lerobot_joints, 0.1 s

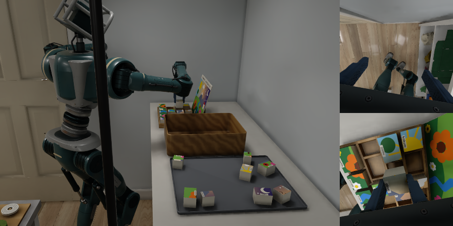R joints 75 30 -69 74 -107 98 0, 560 -194 101, 0 0 -100, 63 -77 0, 41. L joints 101 65 -91 121 -81 95 -99, 379 263 191, 0 0 -100, 42 -91 0, 110. Torso joints 403. Base. Camera -786 -1079 630, 76 54 -35, 58 -81 1
{"right_j1.pos": 74.5, "right_j2.pos": 30.3, "right_j3.pos": -69.1, "right_j4.pos": 73.8, "right_j5.pos": -106.8, "right_j6.pos": 98.3, "right_j7.pos": 0.4, "right_grip.pos": 37, "left_j1.pos": 101.3, "left_j2.pos": 64.7, "left_j3.pos": -91.0, "left_j4.pos": 120.6, "left_j5.pos": -80.8, "left_j6.pos": 95.4, "left_j7.pos": -98.8, "left_grip.pos": 100, "t1.pos": 403.1, "forward.pos": 0.0, "left.pos": 0.0, "turn_left.pos": 0.0}

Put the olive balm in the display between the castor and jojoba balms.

{"right_j1.pos": 73.7, "right_j2.pos": 29.8, "right_j3.pos": -69.5, "right_j4.pos": 72.7, "right_j5.pos": -107.4, "right_j6.pos": 97.0, "right_j7.pos": -0.1, "right_grip.pos": 35, "left_j1.pos": 101.3, "left_j2.pos": 64.7, "left_j3.pos": -91.0, "left_j4.pos": 120.6, "left_j5.pos": -80.8, "left_j6.pos": 95.4, "left_j7.pos": -98.8, "left_grip.pos": 100, "t1.pos": 403.1, "forward.pos": -0.1, "left.pos": -0.2, "turn_left.pos": 0.0}
